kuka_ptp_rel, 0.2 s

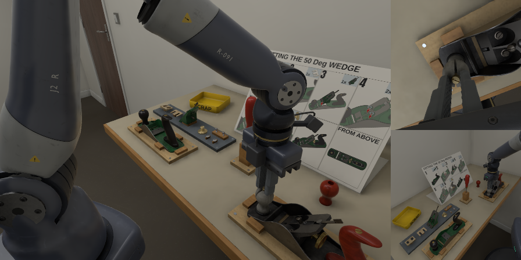R joints 53 31 97 0 52 164, 305 -324 93, 0 1 -100, -61 -79 -1, 15. Torso joints 524. Base. Camera -90 -360 464, 77 37 -51, 40 -92 -7

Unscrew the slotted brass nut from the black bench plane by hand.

PTP_REL {A1 0.06, A2 0.13, A3 -0.05, A4 0.00, A5 -0.08, A6 -0.06}
